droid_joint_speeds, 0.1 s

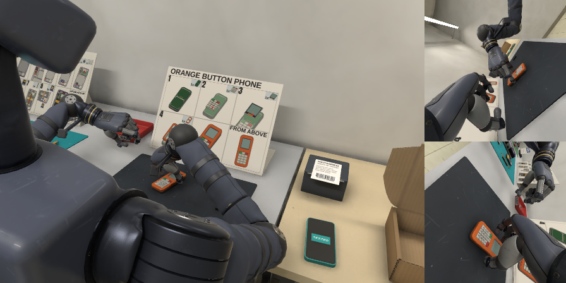R joints 52 12 -54 98 42 -76 -20, 545 65 22, 36 -9 -93, 22 97 -1, 39, tips 15 10 124, 15 83 125, 6 44 73, -10 41 63, -22 40 57. L joints 37 39 -15 85 105 -80 -83, 575 212 77, 36 -47 -80, 12 88 -46, 22, tips 16 -21 106, 17 -73 108, 6 -44 74, -10 -41 66, -22 -39 60. Torso joints 600. Base. Camera -165 -354 575, 82 33 -47, 39 -92 4

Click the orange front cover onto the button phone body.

[0.05, 0.05, 0.02, 0.29, -0.16, -0.15, 0.19, 0.60, 0.000, 0.000, 0.000, 0.000, 0.000, 0.000, 0.000, 0.000, 0.000, 0.000, -0.001, 0.010, 0.000, 0.000, 0.000, 0.00, 0.00, 0.00, 0.01, 0.00, 0.00, 0.00, 0.76, 0.000, 0.000, 0.000, 0.000, 0.000, 0.000, 0.000, 0.000, 0.000, 0.000, 0.000, 0.000, 0.000, 0.000, 0.000, 0.000, 0.000, 0.000, 0.00]
